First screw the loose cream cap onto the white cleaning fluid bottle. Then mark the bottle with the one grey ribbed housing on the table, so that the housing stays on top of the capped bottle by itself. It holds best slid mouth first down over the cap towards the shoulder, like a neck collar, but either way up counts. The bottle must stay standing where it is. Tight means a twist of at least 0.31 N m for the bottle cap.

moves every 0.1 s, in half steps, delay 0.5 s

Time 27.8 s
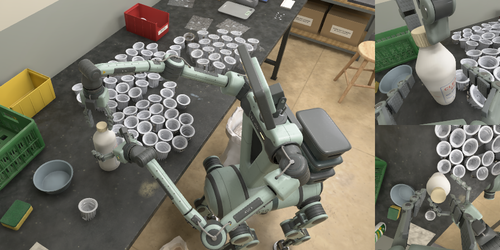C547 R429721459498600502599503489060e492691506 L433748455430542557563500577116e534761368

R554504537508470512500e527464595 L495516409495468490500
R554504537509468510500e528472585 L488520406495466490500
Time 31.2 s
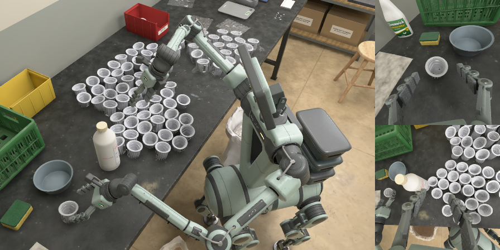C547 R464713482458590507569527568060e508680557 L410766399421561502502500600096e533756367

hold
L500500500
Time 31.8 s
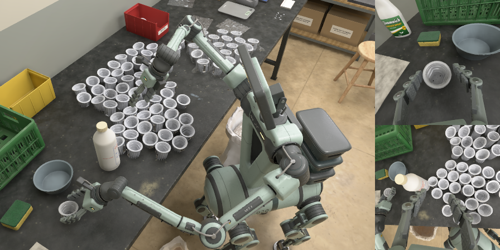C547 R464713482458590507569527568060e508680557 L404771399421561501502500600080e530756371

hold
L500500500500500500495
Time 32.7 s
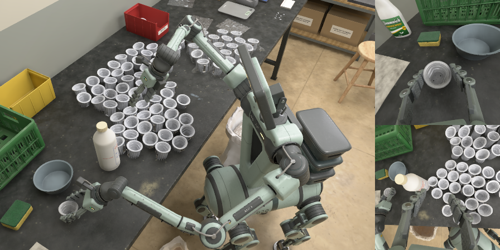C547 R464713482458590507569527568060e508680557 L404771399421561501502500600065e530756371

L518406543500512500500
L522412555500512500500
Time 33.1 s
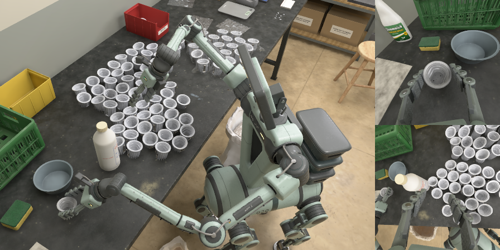C547 R463713482458590507569527568060e508680557 L404759400421561505506500600065e528749370

L529420566500512500500
L527420565500514500500
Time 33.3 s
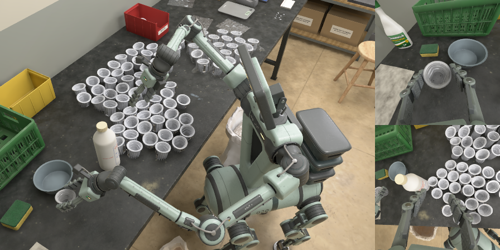C547 R464713482458590507569527568060e508680557 L406748403421561509511500599065e527744371

L528420568502514501500
L531428571502512501500
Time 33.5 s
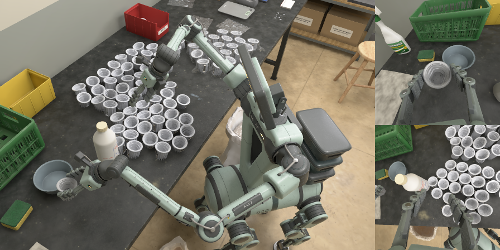C547 R463713482458590507569527568060e508680557 L408739409422561512515500599065e525740372

L534436576500512500500
L537448584500512500500
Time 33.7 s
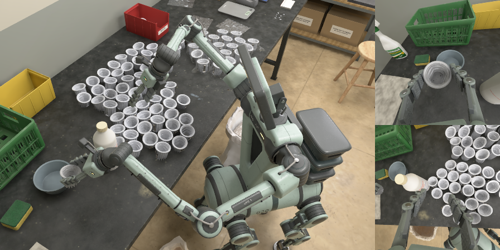C547 R464713482458590507569527568060e508680557 L412730417422561515520500598065e523736374

L539462589500512500500
L539478589500514500500
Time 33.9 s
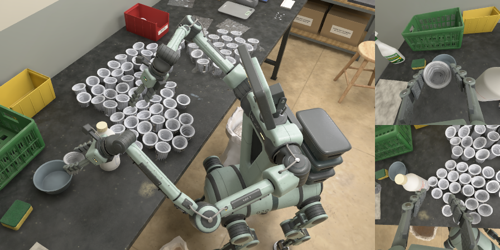C547 R464713482458590507569527568060e508680557 L415721424423561519525500597065e522731376

L535490583500512500500e487498534
L528498564500508500500
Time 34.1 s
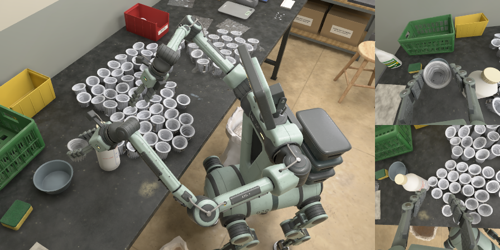C547 R464713482458590507569527568060e508680557 L418714432424561523529500596065e520726379

L518500543500506500500
R500500500 L509500521
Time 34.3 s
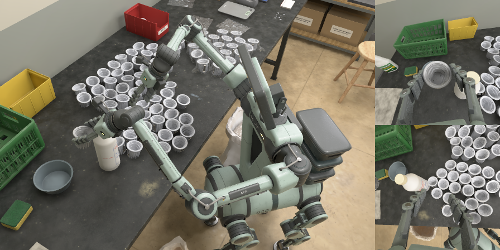C547 R464713482458590507569527568060e508680557 L423708442425561526533500594065e518724383

hold
hold
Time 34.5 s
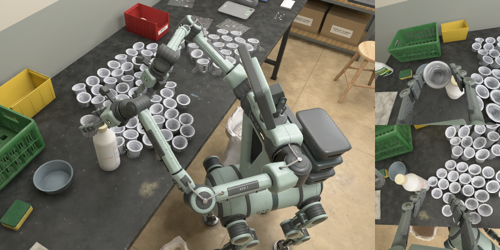C547 R464713482458590507569527568060e508680557 L427706451427561530538500592065e517723386

hold
hold
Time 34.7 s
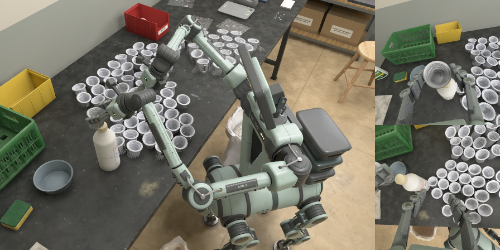C547 R464713482458590507569527568060e508680557 L430706458427561532540500592065e516723388

L498512499
L500522500
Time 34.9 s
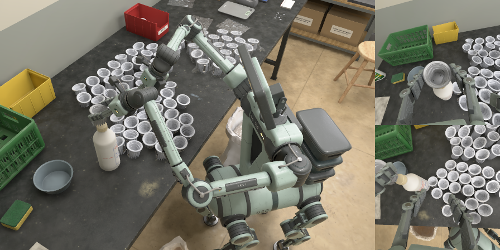C547 R464713482458590507569527568060e508680557 L430706460428561532541500591065e516723389

L500522500
L500518500
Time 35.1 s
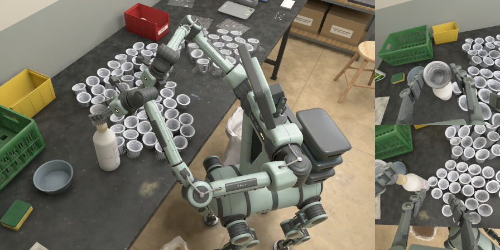C547 R464713482458590507569527568060e508680557 L430706459428561533541500591065e516723389

L499516502
L500512500
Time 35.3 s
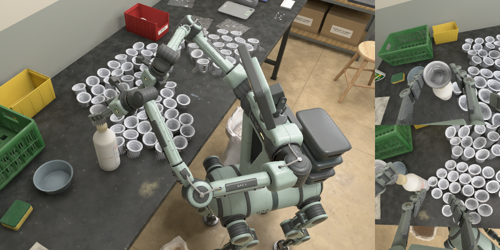C547 R464713482458590507569527568060e508680557 L430706459428561533541500591065e516724389

L500506500
hold
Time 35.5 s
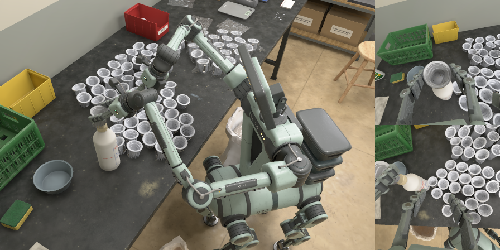C547 R463713482458590507569527568060e508680557 L430709459428561532541500591065e517726388

hold
L500502500500500500531
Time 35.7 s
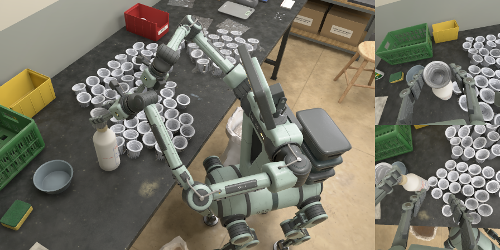C547 R464713482458590507569527568060e508680557 L430711459428561533541500591065e517727387

hold
hold
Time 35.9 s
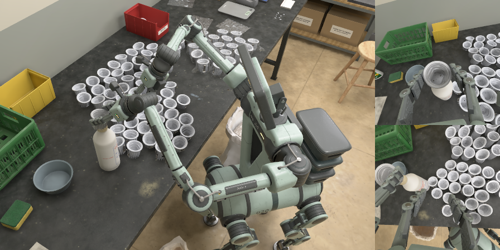C547 R464713482458590507569527568060e508680557 L430712459427561533541500591065e517727387

hold
hold
hold
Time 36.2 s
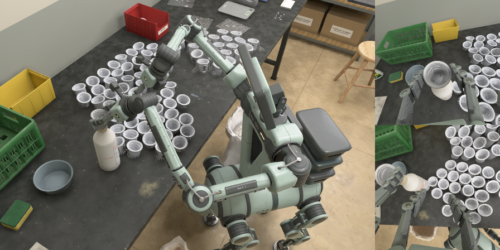C547 R464713482458590507569527568060e508680557 L430712459427561532541500591065e517727387

hold
hold
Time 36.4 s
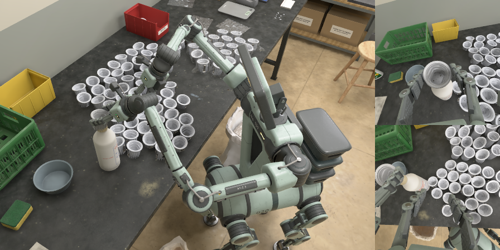C547 R464713482458590507569527568060e508680557 L430712459428561532541500591075e517727387

L505494498
L515486493
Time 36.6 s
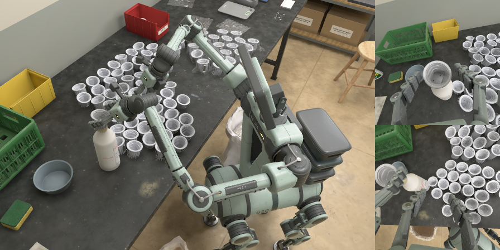C547 R464713482458590507569527568060e508680557 L430712459427561533541500591097e517727387

L533474485
L549464478
L562462472
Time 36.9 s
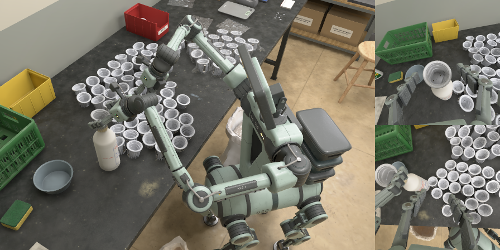C547 R464713482458590507569527568060e508680557 L430712459427561533541500591096e517727387

L572470467
L575482466501500498500
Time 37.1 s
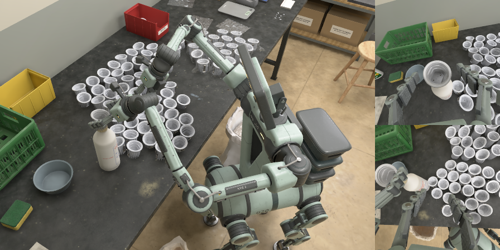C547 R464713482458590507569527568060e508680557 L432711459428561533541500591096e517727386

L571490469
L558494475e512508474
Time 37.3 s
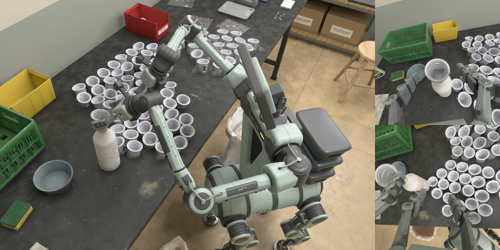C547 R464713482458590507569527568060e508680557 L437707456427560533541500591096e518726383

L541496481
L523498489
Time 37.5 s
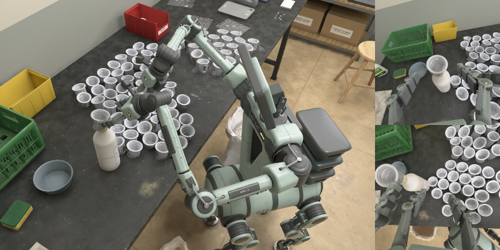C547 R464713482458590507569527568060e508680557 L445704453427560533541500591096e520725379

hold
hold
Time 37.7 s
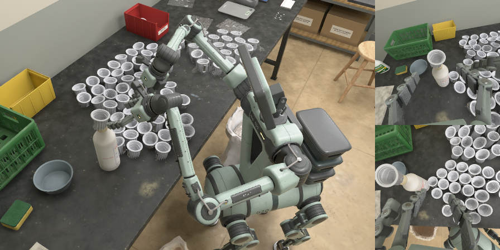C547 R464713482458590507569527568060e508680558 L453702449427560533541500591096e522726374

hold
hold
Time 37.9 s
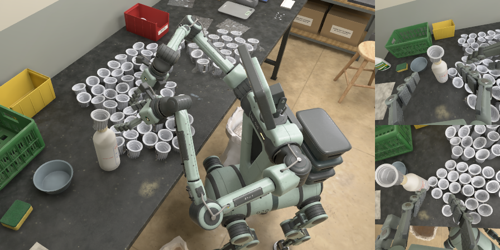C547 R464713482458590507569527568060e508680557 L458702447427560533541500591096e523727372

L500500500
hold
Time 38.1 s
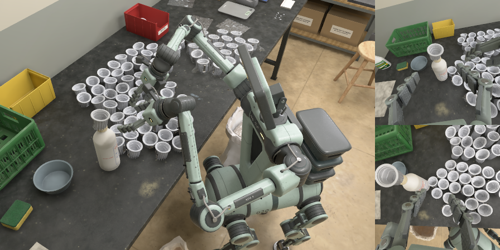C547 R464713482458590507569527568060e508680557 L459702446427561533541500591096e524727372

hold
hold
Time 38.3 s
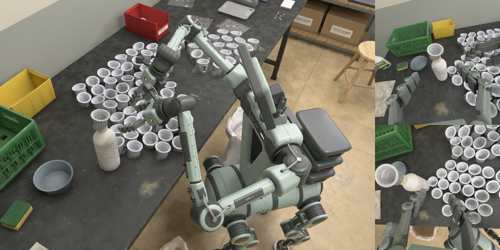C547 R464713482458590507569527568060e508680557 L459702446428561533541500591096e524726372

hold
hold
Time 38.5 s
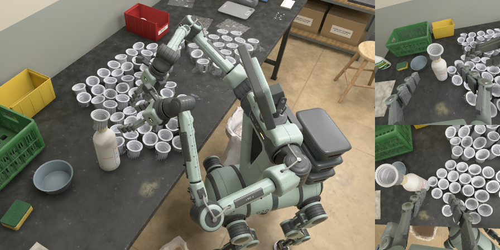C547 R464713482458590507569527568060e508680557 L459702447428561533541500591096e524726372

hold
hold
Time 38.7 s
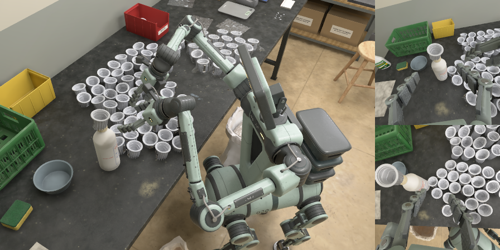C547 R464713482458590507569527568060e508680557 L459702447428561533541500591096e524726372

hold
hold
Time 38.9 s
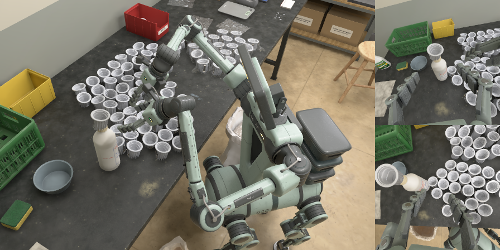C547 R464713482458590507569527568060e508680557 L459702447428561533541500591096e524726372

done
